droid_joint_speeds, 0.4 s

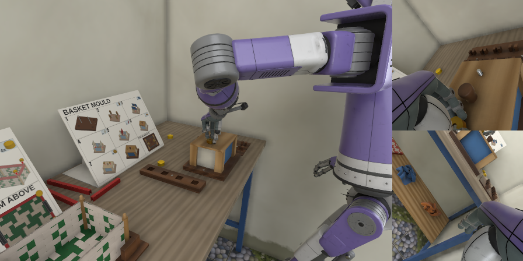R joints -54 19 -4 118 7 -1 -28, 96 -202 769, 31 -18 -93, 80 58 16, 96, tips 15 -12 123, 21 106 124, 4 106 125, -13 107 122. L joints 96 65 -115 120 35 -42 64, 424 208 935, -1 -1 -100, -95 31 0, 15, tips 17 -32 123, 24 -58 124, 7 -66 125, -10 -43 55. Torso joints 515. Base. Camera -193 823 1303, 71 -61 -36, -64 -77 4

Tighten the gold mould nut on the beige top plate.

[0.00, 0.00, 0.00, 0.00, 0.00, 0.00, 0.00, 0.00, 0.000, 0.000, 0.000, 0.000, 0.000, 0.000, 0.000, 0.000, 0.000, 0.000, 0.000, 0.000, 0.16, 0.01, -0.17, -0.14, 0.39, 0.40, -0.72, 1.00, 0.000, 0.000, 0.000, 0.000, 0.000, 0.000, 0.000, 0.000, 0.000, 0.000, 0.000, 0.000, 0.000, 0.000, 0.000, 0.000]
